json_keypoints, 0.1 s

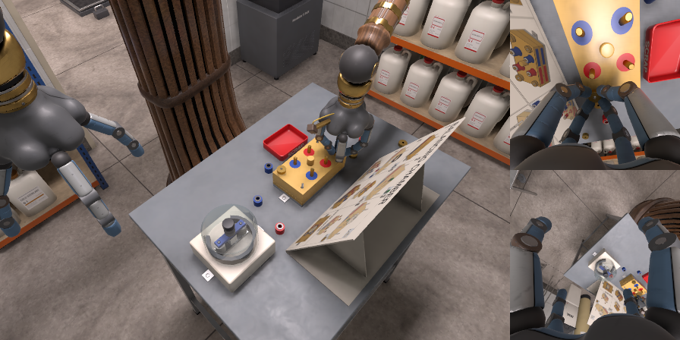R 412 -628 372, 0 0 -100, 10 99 0, 195, tips 0 -110 179, 109 0 179, 0 109 179, -109 0 179. L 597 -55 79, -1 0 -100, -90 -43 1, 16, tips 0 17 178, 18 -4 177, -5 -18 178, -18 4 178. Base. Camera 868 -687 816, -43 46 -78, 76 65 -5
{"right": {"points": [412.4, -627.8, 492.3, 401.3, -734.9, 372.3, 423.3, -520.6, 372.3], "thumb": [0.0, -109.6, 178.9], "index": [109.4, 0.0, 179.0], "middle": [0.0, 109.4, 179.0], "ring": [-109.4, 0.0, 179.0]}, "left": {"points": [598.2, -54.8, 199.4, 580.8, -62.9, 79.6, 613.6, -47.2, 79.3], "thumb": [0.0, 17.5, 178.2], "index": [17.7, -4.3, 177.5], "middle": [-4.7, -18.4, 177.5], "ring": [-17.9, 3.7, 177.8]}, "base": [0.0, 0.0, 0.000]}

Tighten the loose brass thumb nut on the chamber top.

{"right": {"points": [412.2, -627.6, 492.4, 401.1, -734.7, 372.4, 423.2, -520.5, 372.4]}, "left": {"points": [597.5, -53.9, 200.6, 587.1, -58.0, 80.7, 607.4, -50.1, 80.6], "thumb": [-1.0, -14.7, 155.1], "index": [-25.1, 9.6, 141.5], "middle": [9.8, 24.6, 142.6], "ring": [24.2, -8.9, 142.8]}, "base": [0.0, -0.1, 0.000]}
